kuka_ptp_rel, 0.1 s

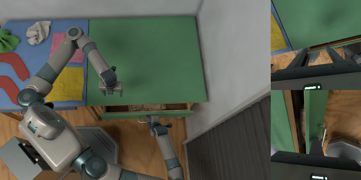R joints 63 60 -93 117 73 -38 99, 520 -194 763, 20 54 -82, -62 -57 -53, 0. L joints 87 22 -81 126 92 -98 145, 433 37 974, 0 0 -100, 66 -75 0, 90. Torso joints 685. Base. Camera 191 -387 2357, 24 23 -94, 71 -71 1

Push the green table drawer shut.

R: PTP_REL {A1 0.06, A2 -1.11, A3 0.21, A4 -0.88, A5 -0.02, A6 -0.26, A7 0.25}
